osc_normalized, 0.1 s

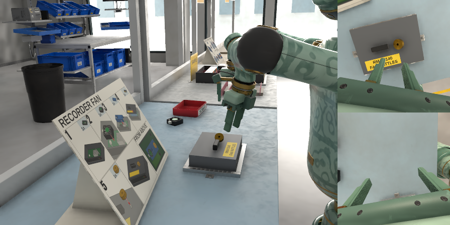R 378 -279 1005, -1 1 -100, -99 16 1, 110. L 400 9 997, 20 -13 -97, -58 -82 0, 40. Camera 449 990 1350, 14 -94 -30, -99 -14 -3

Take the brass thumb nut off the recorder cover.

[0.000, 0.000, 0.000, 0.000, 0.000, 0.000, -1.00, 0.049, -0.005, 0.006, -0.084, -0.067, -0.258, 0.27]
